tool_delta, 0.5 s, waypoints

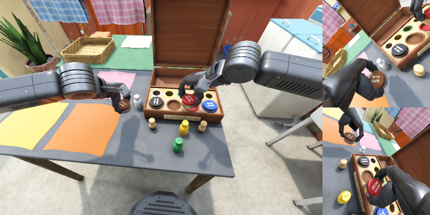R 105 350 336, 0 100 0, -61 0 79, 49, tips 15 14 124, 24 78 126, 6 79 125, -10 43 56, -22 42 51. L -160 380 335, 0 100 0, -21 0 -98, 48, tips 15 -16 124, 24 -79 125, 6 -79 125, -10 -43 56, -22 -42 51. Base. Head 5 42. Camera 1283, -1 76 64, 100 1 0

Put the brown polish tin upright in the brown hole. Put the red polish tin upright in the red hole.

R465506529500500502485t501518497i499490498m500491498r500500500l501499501 L500500488500500505485t501483497i499509499m500508498r500500500l500500500 B500500500
